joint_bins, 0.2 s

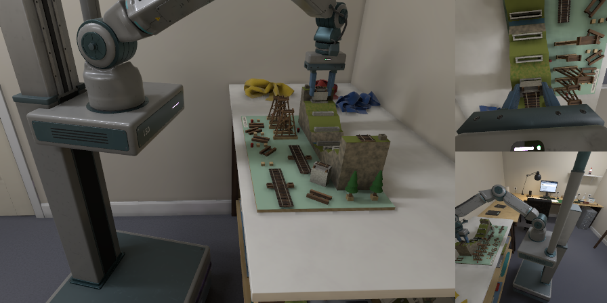R joints 1 58 49 79 -45 64 -51, 607 273 133, 0 1 -100, -96 -26 0, 43. Torso joints 556. Base. Camera 548 -745 440, -21 86 -47, 97 23 0

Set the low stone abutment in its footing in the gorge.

127 129 127 129 127 126 129 82 128 128 128 128
